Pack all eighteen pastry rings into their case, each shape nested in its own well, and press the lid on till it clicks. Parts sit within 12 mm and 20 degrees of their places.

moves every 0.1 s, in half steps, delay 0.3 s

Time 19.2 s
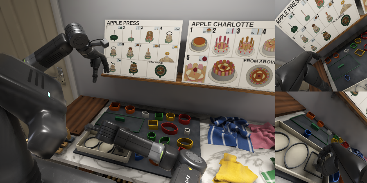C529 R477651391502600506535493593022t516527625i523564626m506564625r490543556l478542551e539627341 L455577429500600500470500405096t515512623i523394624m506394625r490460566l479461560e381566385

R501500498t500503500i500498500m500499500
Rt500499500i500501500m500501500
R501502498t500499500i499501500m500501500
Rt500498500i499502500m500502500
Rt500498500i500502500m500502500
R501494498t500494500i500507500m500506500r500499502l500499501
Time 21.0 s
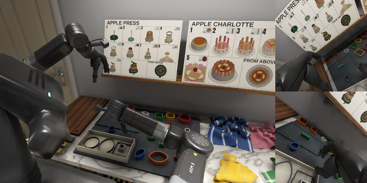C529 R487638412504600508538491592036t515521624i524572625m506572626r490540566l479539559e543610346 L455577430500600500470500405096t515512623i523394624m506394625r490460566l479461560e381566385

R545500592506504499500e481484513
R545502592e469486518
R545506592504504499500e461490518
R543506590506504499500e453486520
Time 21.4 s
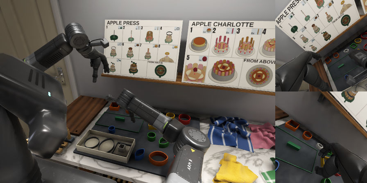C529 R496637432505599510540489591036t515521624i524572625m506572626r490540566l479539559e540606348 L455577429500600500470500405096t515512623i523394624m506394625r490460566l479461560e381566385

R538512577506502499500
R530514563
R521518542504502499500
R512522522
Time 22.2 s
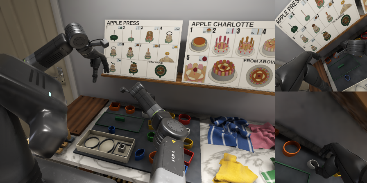C529 R508644457506599512542487590036t515521624i524572625m506572626r490540566l479539559e524603354 L454577429500600500470500405096t515512623i523394624m506394625r490460566l479461560e381566385

hold
hold
hold
R499510494
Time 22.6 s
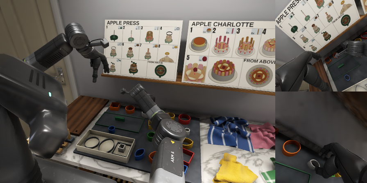C529 R508645457506599513542486590036t515521624i524572625m506572626r490540566l479539559e523604354 L455577429500600500470500405096t515512623i523394624m506394625r490460566l479461560e381566385

R499524494
R501530494
R501526496
R501516498
R500508498
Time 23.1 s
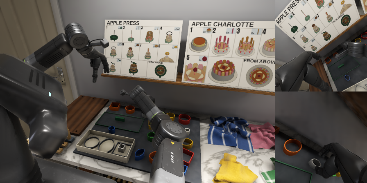C529 R508649457506599512542486589036t515521624i524572625m506572626r490540566l479539559e523606354 L455577429500600500470500405096t515512623i523394624m506394625r490460566l479461560e381566385

hold
hold
hold
Rt500504500i500496500m500494499
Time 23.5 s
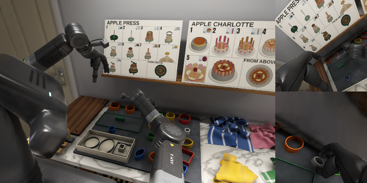C529 R508652457506599512542486590036t515521624i524572625m506572626r490540566l479539559e523608354 L455577430500600500470500405096t515512623i523394624m506394625r490460566l479461560e381566385

R501498496
R501500496i500496500m500495500
Rt499503500i500496500m500496500
R501500498t499503500i500496500m500496500
R501500498t500503500i500496500m500495500
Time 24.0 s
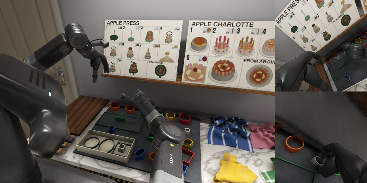C529 R508652457506599513542486590028t516525624i524568625m506567625r490540566l479539559e523608354 L455577429500600500470500405096t515512623i523394624m506394625r490460566l479461560e381566385

Rt500499500i500496500m500501500
R501494498t500502500i499500500m500499500
R501482498t501509498i499498499m500496498r500500499l500500499
R501466498t501516496i499495498m500493497r500500497l501500497
R501452494502498500500t501512497i500495499m500495498
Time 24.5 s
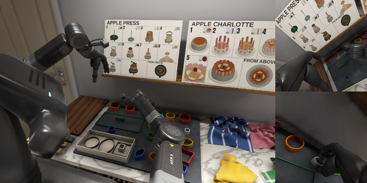C529 R508653457506599513542486590024t515525624i524564625m506564625r490540566l479539559e523608354 L455577429500600500470500405096t515512623i523394624m506394625r490460566l479461560e381566385

R498446492500496500500i500495499m500494498r500500497l501501497
R490450484500488500500i499494499r500500497l501501497e524478496
R481462474500480500500t501512497
R474476461500472500500r500500497l500500498
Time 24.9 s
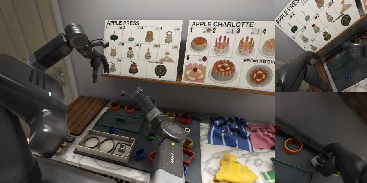C529 R508647457506599513542486590021t515528624i524565625m506564625r490540563l479539557e524606354 L454577430500600500470500405096t515512623i523394624m506394625r490460566l479461560e381566385

R468486454500466502500t501514496i499494498m499493497l500500498
R465492451500464502500t501516496i499493498r500501497
R465492451498464500500m499492497l500501498
R463492451498462500500
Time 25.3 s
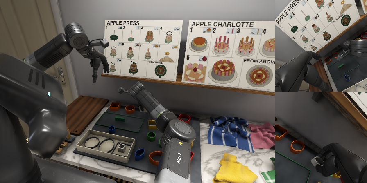C529 R503639451504599514526486595021t515528624i523564625m507563625r490540560l479540553e535605351 L454577429500600500470500405096t515512623i523394624m506394625r490460566l479461560e381566385

R464492453500462500500r500501499l500501499
R463494451500462500500
R463494451499462502500e527502483
R466494453499464502500t501516495r499501499l500501500
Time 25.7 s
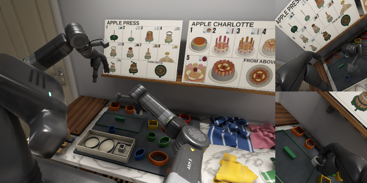C529 R496637442501599514503486599021t515528624i523564625m506563625r490541557l479541551e541607347 L455577429500600500470500405096t515512623i523394624m506394625r490460566l479461560e381566385

R464494453500464500500
R463498451500464500500
R463498451500462500500
R464500453498462500500
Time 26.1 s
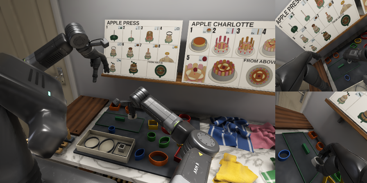C529 R487637431496599514473486595020t515528624i523564625m506563625r490542556l478542551e548608343 L455577429500600500470500405096t515512623i523394624m506394625r490460566l479461560e381566385

R464498453498462500500
R464498453500464502500
R463500451500464502500
R463504451498462500500
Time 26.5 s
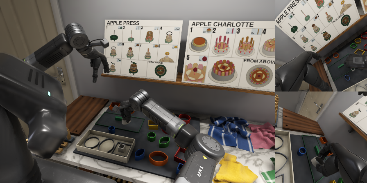C529 R479637421493599512448486584020t515528624i523564625m506563625r490542556l478542551e550610341 L455577429500600500470500405096t515512623i523394624m506394625r490460566l479461560e381566385

R464504453498462500500
R464504453500464500500
R463504451500464500500e495504503
R463504451500462500500t500516496i499492498r500501500
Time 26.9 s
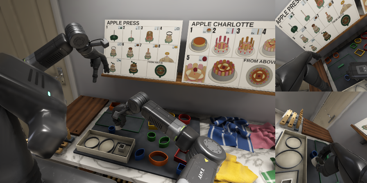C529 R471638412490599509427486567020t515528624i523564625m506563625r490542556l478542551e550612340 L455577429500600500470500405096t515512623i523394624m506394625r490460566l479461560e381566385

R464504453500464500500
R468506461498470500500
R473508467498474500500
R484510477500482500500
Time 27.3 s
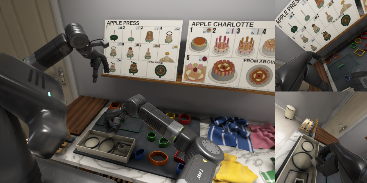C529 R463639402488599507412486545020t515528624i523564625m506563625r490543556l478542551e548613341 L455577429500600500470500405096t515512623i523394624m506394625r490460566l479461560e381566385

R492510485500490502500
R498510492
R499508496
hold
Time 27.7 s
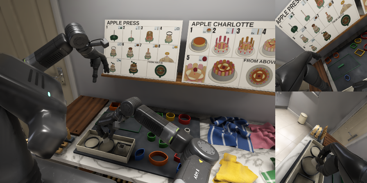C529 R458641396487599504406486530020t514528624i523564625m506563625r490543556l478542551e547616342 L455577429500600500470500405096t515512623i523394624m506394625r490460566l479461560e381566385

R501500498
hold
hold
R500498498t501516495m500493498
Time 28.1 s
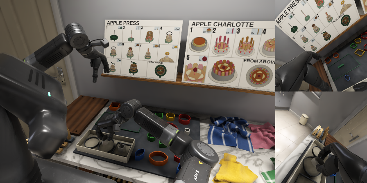C529 R458643395486599504405485529020t514528624i523564625m506563625r490543556l478542551e546617341 L455577429500600500470500405096t515512623i523394624m506394625r490460566l479461560e381566385

hold
hold
hold
R501500498
R501506498
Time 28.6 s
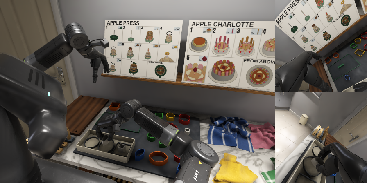C529 R458643396486599504405485529020t514528624i524564625m506564625r490543556l478542551e546617341 L455577429500600500470500405096t515512623i523394624m506394625r490460566l479461560e381566385

R500510500
R500510500501498498500
R500508498
R500508498
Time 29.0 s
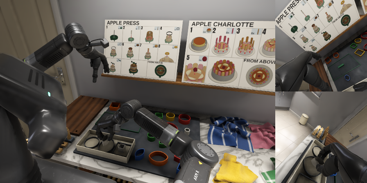C529 R458644396486599504405485529020t514528624i524564625m506564626r490543556l478542551e546617341 L455577429500600500470500405096t515512623i523394624m506394625r490460566l479461560e381566385

R500510498
R500510498502500501500
R500510498
R501508498
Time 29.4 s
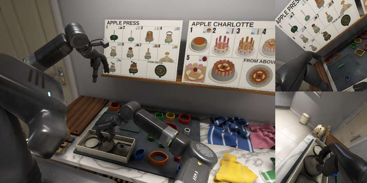C529 R458646396487599504405486528020t514528624i524564625m506564626r490543556l478542551e546618341 L455577429500600500470500405096t515512623i523394624m506394625r490460566l479461560e381566385

R502508500
R502510500t503516495i499492497m500492497
R500510498
R500510498
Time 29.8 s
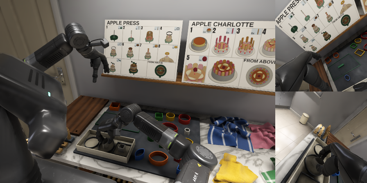C529 R458649396486599505405485528020t514528624i524564625m506564626r490543556l478542551e546620340 L455577429500600500470500405096t515512623i523394624m506394625r490460566l479461560e381566385

R500508498
R501504498500498500500
hold
hold
